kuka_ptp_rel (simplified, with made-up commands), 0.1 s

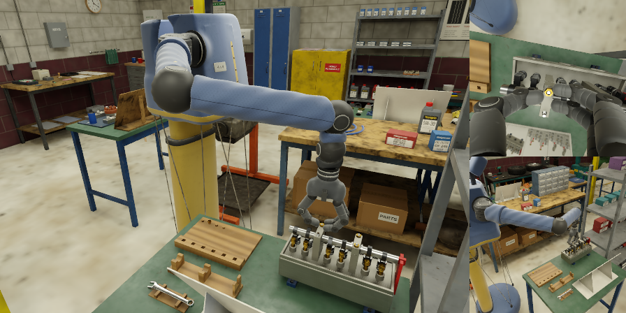R joints 84 44 -96 87 -80 -3 114, 826 -338 175, -1 0 -100, 95 32 -1, 12, tips 0 -18 159, 15 17 160, -15 17 160. Torso joints 888. Camera 1124 -1098 763, -59 70 -41, 77 64 -2

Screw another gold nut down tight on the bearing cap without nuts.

PTP_REL {A1 0.41, A2 -0.43, A3 -0.80, A4 -0.10, A5 0.26, A6 -0.13, A7 -9.85}
GRIP(12.3)
